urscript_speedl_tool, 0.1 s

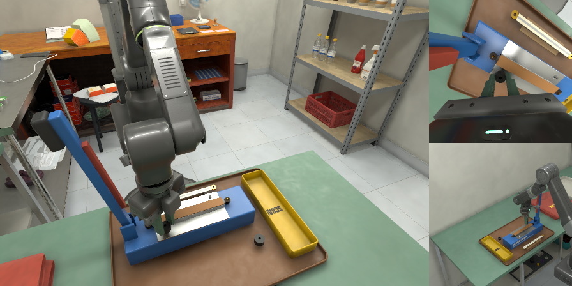R -115 472 335, 0 100 0, 56 0 83, 23. Base. Camera 573, 0 59 80, 100 1 0

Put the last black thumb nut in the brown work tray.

speedl(in_tool([-0.001, 0.001, -0.003, 0.00, 0.00, 0.00]), a=5)
rq_move(212)
set_base([0.000, 0.000, 0.00])
